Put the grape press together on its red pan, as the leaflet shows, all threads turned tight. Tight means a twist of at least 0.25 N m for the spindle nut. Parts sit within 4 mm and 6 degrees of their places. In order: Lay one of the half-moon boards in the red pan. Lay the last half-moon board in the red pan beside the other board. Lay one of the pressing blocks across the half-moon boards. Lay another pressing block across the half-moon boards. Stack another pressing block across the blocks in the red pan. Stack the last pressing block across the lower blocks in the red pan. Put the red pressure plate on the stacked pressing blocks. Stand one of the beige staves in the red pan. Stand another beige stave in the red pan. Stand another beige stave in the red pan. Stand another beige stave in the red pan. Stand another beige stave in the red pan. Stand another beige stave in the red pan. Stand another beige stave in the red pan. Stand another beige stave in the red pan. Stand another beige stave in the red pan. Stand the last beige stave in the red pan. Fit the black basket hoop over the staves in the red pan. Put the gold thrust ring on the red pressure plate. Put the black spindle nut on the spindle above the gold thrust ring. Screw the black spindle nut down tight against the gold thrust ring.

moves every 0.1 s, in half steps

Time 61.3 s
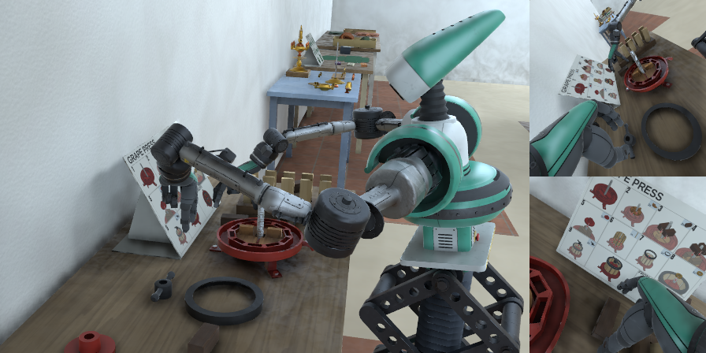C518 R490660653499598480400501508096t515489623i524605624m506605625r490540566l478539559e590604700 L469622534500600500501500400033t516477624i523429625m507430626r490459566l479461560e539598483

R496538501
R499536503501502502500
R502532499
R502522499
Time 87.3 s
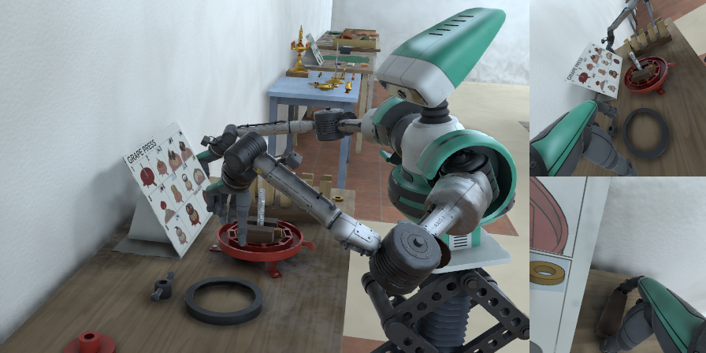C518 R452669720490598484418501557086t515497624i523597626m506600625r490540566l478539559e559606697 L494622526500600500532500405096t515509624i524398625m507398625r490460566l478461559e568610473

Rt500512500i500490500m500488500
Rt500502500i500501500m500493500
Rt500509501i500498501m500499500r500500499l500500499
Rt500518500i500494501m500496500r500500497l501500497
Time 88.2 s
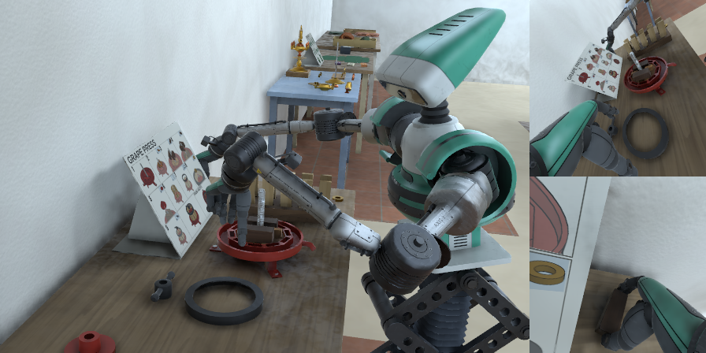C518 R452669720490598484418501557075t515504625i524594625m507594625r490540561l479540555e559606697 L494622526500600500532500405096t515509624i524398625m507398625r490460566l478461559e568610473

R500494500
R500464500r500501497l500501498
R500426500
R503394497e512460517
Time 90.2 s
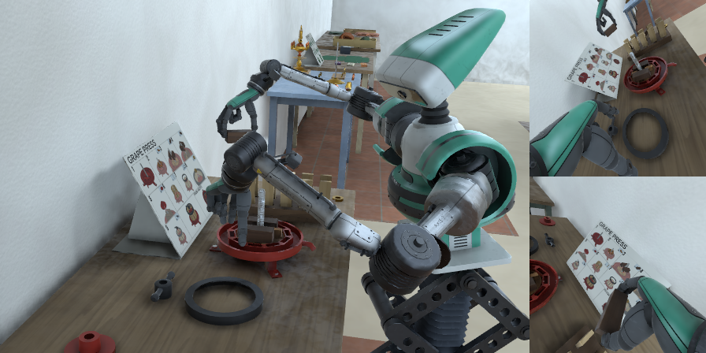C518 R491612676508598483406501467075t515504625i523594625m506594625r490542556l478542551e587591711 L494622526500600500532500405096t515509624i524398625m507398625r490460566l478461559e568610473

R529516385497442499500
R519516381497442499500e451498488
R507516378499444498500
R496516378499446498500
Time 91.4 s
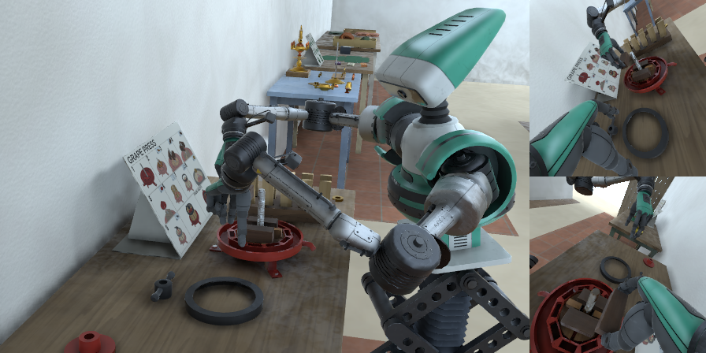C518 R496635610522598498480502402075t515504625i523594625m506594625r490542556l478542551e550598690 L494622526500600500532500405096t515509624i524398625m507398625r490460566l478461559e568610473

R521554488
R514530497e507504508
R506510500
hold
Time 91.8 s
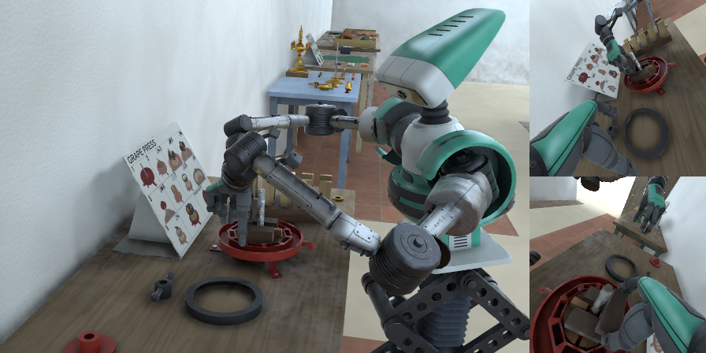C518 R499643608522598497482501402075t515504625i523594625m506594625r490542556l478542551e551600691 L494622526500600500532500405096t515509624i524398625m507398625r490460566l478461559e568610473

hold
R502500499501500502500
R504500499
R506504498503498501500
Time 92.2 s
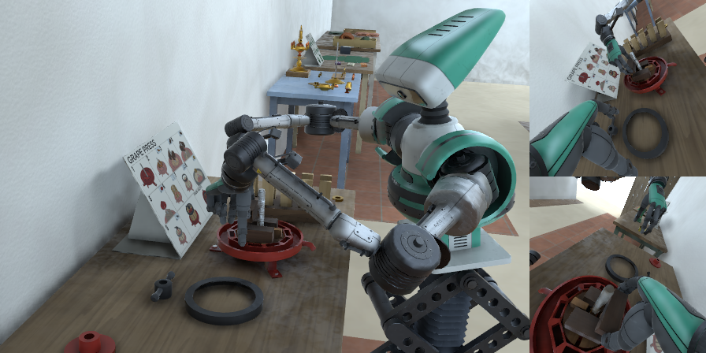C518 R499643608521598498482502402075t515504625i523594625m506594625r490542556l478542551e551600691 L494622526500600500532500405096t515509624i524398625m507398625r490460566l478461559e568610473

R504508499
R501512497
R500514500
R500514500
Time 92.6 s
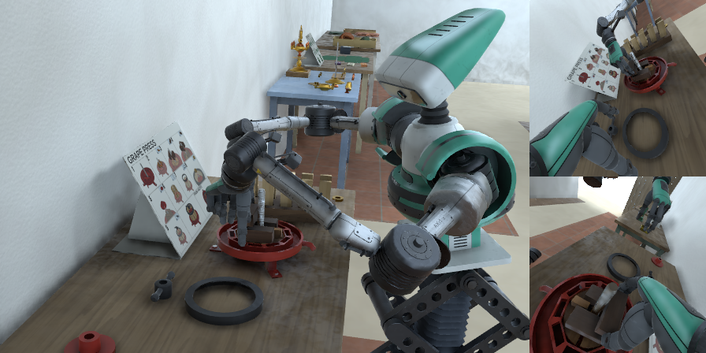C518 R499646608521598499482502402075t515504625i523594625m506594625r490542556l478542551e551601691 L494622526500600500532500405096t515509624i524398625m507398625r490460566l478461559e568610473

R500510500
R502504499
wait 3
Rt500511500i500494501m500495500
Rt499500500i500500501m500499500
Rt500499500i500501500m500501500
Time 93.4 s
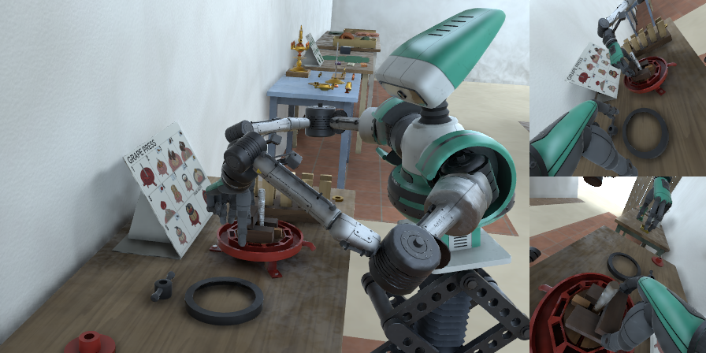C518 R500647608521598499482502402078t515502624i523595626m506595625r490542556l478542551e551602691 L494622526500600500532500405096t515509624i524398625m507398625r490460566l478461559e568610473

Rt500499500i500501500m500502500
Rt500499500i500502499m500502500
Rt500498500i500503500m500503500
R500500500t500490500i500507500m500508500r500500503l500499503
R500496500i500503501m500506500r500499504
R503472501i500503500m500503500r501497504l501498506
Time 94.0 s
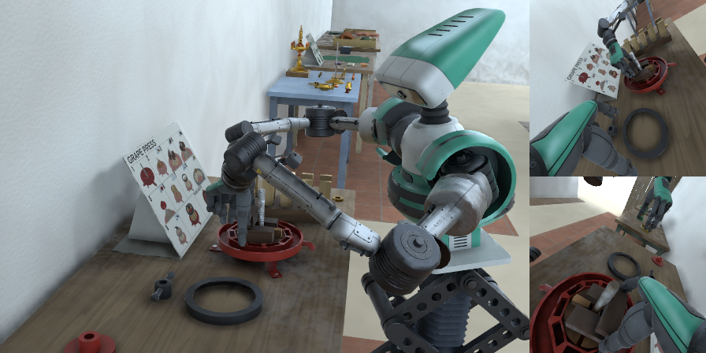C518 R500647608521598499482502402094t515493624i524602625m506602625r490542559l478541553e551602691 L494622526500600500532500405096t515509624i524398625m507398625r490460566l478461559e568610473

R503442503r500499505
R503416501i500501500r500500504l500500503
R502404499r500501503l500500502e495464498
R500404500r500500502l500500502
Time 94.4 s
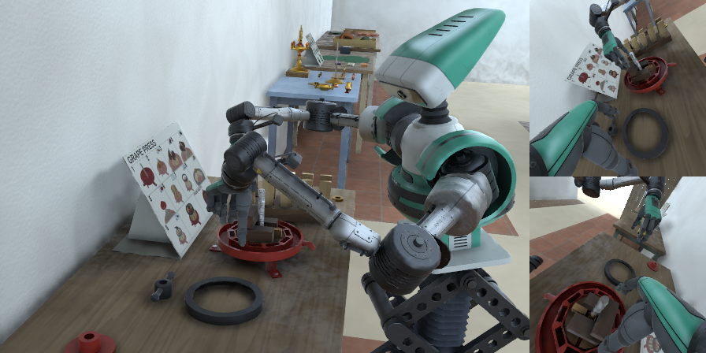C518 R500631608520598498482502402096t515492624i524603625m506602625r490540564l478540558e550597691 L494622526500600500532500405096t515509624i524398625m507398625r490460566l478461559e568610473

R500416500r500500502
R500442500
R500464500
R500482500
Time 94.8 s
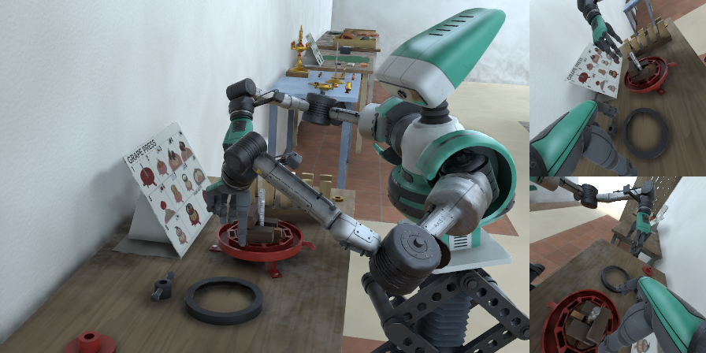C518 R500619608520598498482502402096t515492624i524602625m506602625r490540566l478539559e549592689 L494622526500600500532500405096t515509624i524398625m507398625r490460566l478461559e568610473

hold
hold
hold
B500500497
B500500487
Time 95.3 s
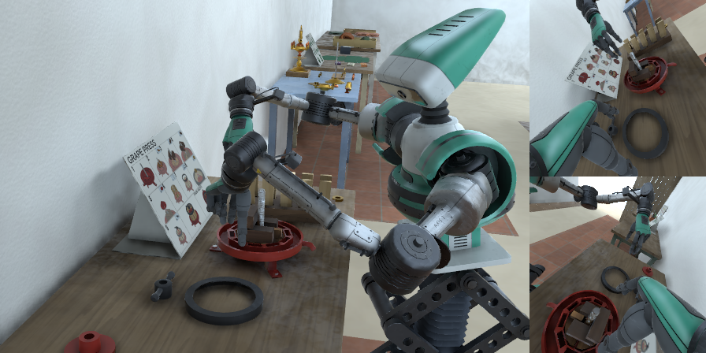C518 R500617608521598498482502402096t515492624i524602625m506602625r490540566l478539559e549592689 L494622526500600500532500405096t515509624i524398625m507398625r490460566l478461559e567610473

B500501472
B500501457
B500501445
B500502436
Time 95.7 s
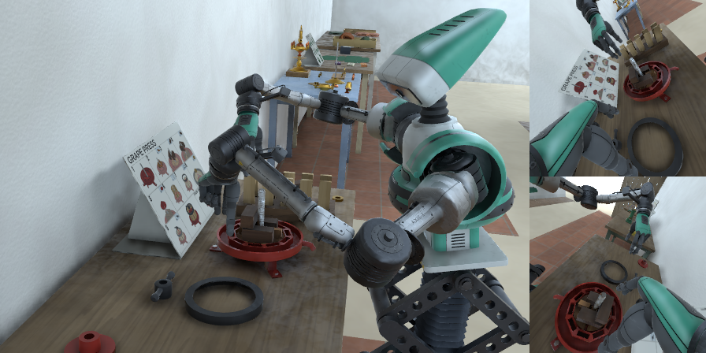C518 R503617622520598496471502404096t515492624i524602625m506602625r490540566l478539559e561592697 L488622541500600500521500402096t515509624i524398625m507398625r490460566l478461559e555610480

B500502429
B500502426
B499502427
B499502431
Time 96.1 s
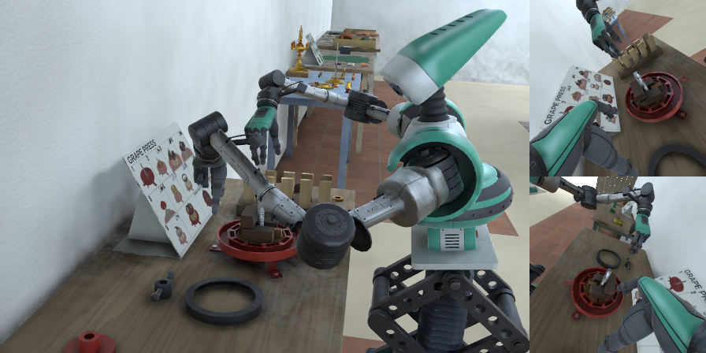C518 R513617645519598492451502413096t515492624i524602625m506602625r490540566l478539559e586592706 L481622569500600500499500400096t515509624i524398625m507398625r490460566l478461559e534610495

B500501438
B500501448
R499500498 B500501462
B500501477
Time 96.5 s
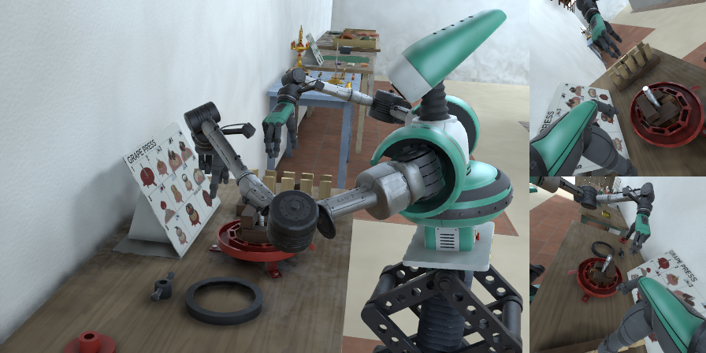C518 R524617661517598489438502421096t515492624i524602625m506602625r490540566l478539559e605592709 L481622591500600500484500401096t515509624i524398625m507398625r490460566l478461559e521610509

hold
hold
hold
hold
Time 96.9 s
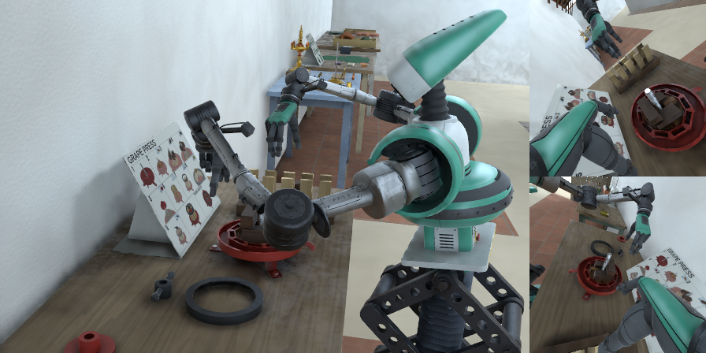C518 R525617662517598489437502422096t515492624i524602625m506602625r490540566l478539559e607592709 L481622593500600500482500402096t515509624i524398625m507398625r490460566l478461559e520610511

hold
Rt500499500i500501500r500499502
Rt500498499i499502499m499501500r500499519l502497508
Rt500497499i498503499m499503500r498514543l501503531
